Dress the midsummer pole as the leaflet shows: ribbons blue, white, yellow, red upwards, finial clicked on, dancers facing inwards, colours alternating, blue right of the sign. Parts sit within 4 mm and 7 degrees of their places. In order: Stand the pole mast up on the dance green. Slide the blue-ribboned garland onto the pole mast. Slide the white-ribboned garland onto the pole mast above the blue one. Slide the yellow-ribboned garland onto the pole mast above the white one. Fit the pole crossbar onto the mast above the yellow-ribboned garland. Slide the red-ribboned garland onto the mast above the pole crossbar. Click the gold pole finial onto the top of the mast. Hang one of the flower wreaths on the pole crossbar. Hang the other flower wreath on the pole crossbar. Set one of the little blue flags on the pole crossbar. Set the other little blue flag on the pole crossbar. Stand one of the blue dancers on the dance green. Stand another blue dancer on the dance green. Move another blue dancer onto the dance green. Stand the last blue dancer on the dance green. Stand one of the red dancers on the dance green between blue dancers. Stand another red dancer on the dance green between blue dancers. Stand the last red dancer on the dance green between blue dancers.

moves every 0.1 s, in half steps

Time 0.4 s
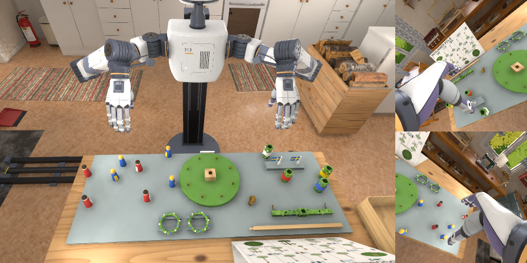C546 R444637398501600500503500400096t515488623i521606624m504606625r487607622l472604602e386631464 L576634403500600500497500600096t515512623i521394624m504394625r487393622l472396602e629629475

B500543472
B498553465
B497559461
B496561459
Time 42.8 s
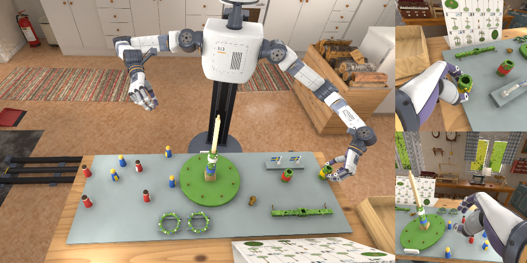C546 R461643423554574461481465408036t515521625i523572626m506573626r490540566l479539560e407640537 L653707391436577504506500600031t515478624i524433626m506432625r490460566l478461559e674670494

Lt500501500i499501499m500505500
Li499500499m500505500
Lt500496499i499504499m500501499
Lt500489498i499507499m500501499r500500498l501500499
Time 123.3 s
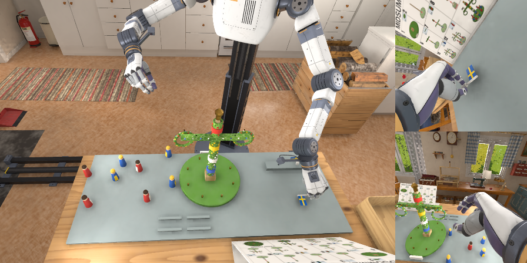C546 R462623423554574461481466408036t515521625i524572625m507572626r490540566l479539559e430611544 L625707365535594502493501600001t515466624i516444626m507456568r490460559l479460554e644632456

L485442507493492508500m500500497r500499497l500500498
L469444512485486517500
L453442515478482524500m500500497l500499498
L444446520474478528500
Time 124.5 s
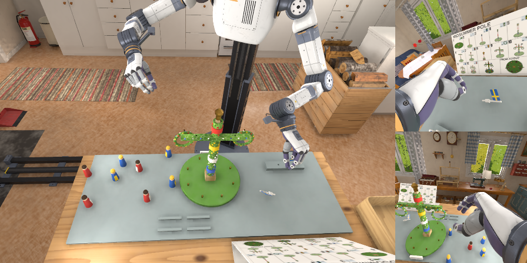C546 R462623423554574461481466408036t515521625i524572625m507572626r490540566l479539559e430611544 L593671375492590458441529575000t516461623i517450624m507455563r490457556l478458551e644642470

L453440515478478521500t499500501i500499501m499502511r500503510l501503509
L469462510487486513500t499499501i499500501
Lt499498501
Lt500496500r500500503l500500502
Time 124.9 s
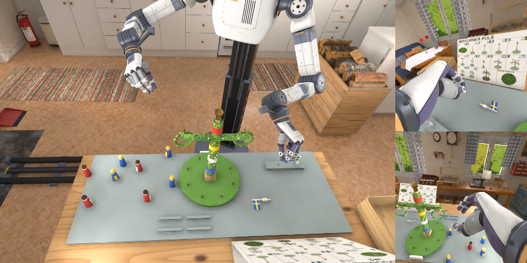C546 R462623423554574461481466408036t515521625i524572625m507572626r490540566l479539559e430611544 L587664376489586450433530567000t515461625i517448626m506457573r490460565l479461560e638645472

Lt500495500m500500501
L499514492508506499500t500498500i500499500
L495534482518516497500t500506500i499493501
L490564465529532494500t500512500i498486501
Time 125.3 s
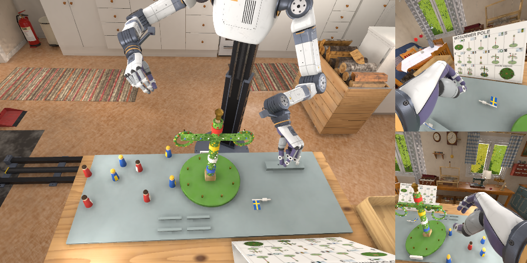C546 R462623423554574461481466408036t515521625i524572625m507572626r490540566l479539559e430611544 L586669374487590459439525575000t515462625i516444626m506457574r490460566l479461560e638644470

L489592455537546491500t500513500i498486500
L489610451539558491500i499491499
L487616453535566492500i500496499e504462444
L485604459525562494500
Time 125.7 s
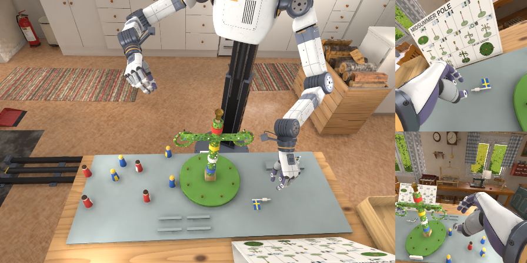C546 R462623423554575461481466408036t515521625i524572625m507572626r490540566l479539559e430611544 L583693365483598491478505597013t515473625i515433626m506457574r490460566l479461560e639638460

L484584465516554497500
L483564479508536499500
L489546489502516500500
L494528500
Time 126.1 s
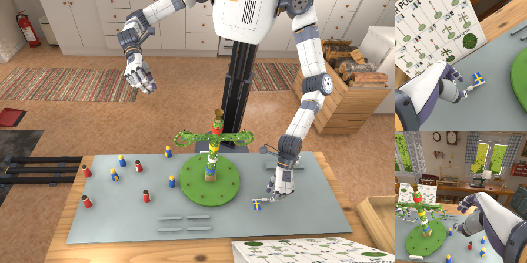C546 R462623423554574461481466408036t515521625i524572625m507572626r490540566l479539559e430611544 L581706361483599500499499600014t515473625i515433626m506457574r490460566l479461560e633635453

L498510500
hold
L500500500
hold
L498508500500502500500
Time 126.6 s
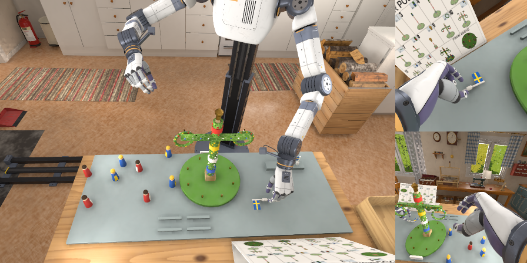C546 R462623423554574461481466408036t515521625i524572625m507572626r490540566l479539559e430611544 L581706361483598500499500600014t515473625i515433626m506457574r490460566l479461560e632636453

L496518500
L494528502
L494534502498500500500
L492532499
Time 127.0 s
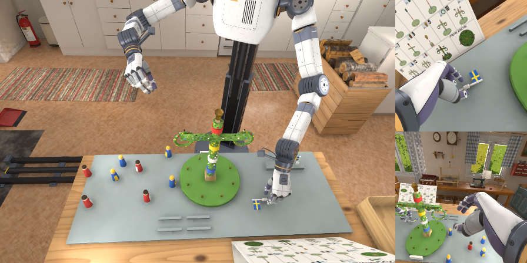C546 R462623423554574461481466408036t515521625i524572625m507572626r490540566l479539559e430611544 L579711362482598500500500600014t515473625i515433626m506457574r490460566l479461560e629637453

L496524500t500495500i500503500
L498514500t500492500i500505500
L500506500500502498500i500505500
L500504500t500492499i500506500
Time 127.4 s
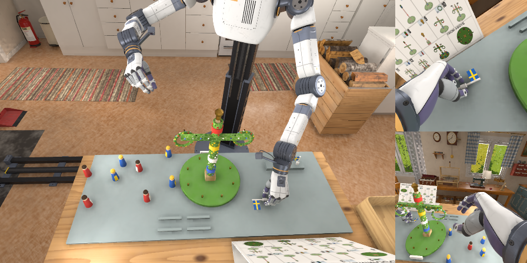C546 R462622423554574461481466408036t515521625i524572625m507572626r490540566l479539559e430611544 L579714362483599500500501600007t515469625i515437626m506457574r490460566l479461560e627637453

L500504498500500500500t500492499i500506500
Li501506500
Lt500498499i500503499
Lt501494498i501506498m500500499r500500498l500500499
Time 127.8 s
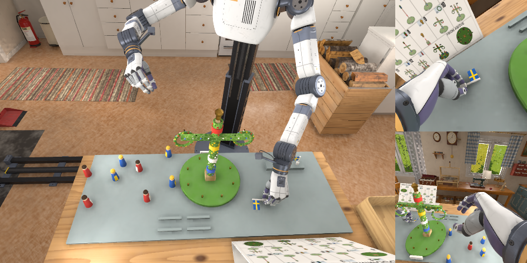C546 R462623423554574461481466408036t515521625i524572625m507572626r490540566l479539559e430611544 L579714361483599499500501600002t515465625i516441626m506457574r490460566l479461560e626637453

Lt501493498m500500497r500500497l501500497
Li501507498
Lm500500497r500500497
Li501506498m500500497r500500497l500500497
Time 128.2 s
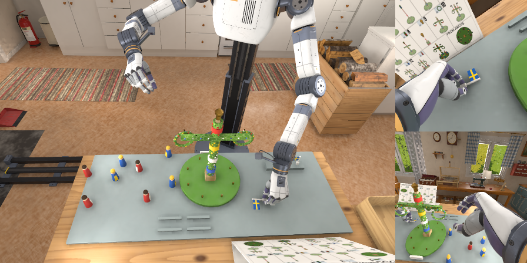C546 R462623423554574461481466408036t515521625i524572625m507572626r490540566l479539559e430611544 L579714361483599499500501600001t515465625i516442626m506456571r490460563l479461557e626637453

hold
Lm500500497r500499498l500499498
L502488500
L502468500
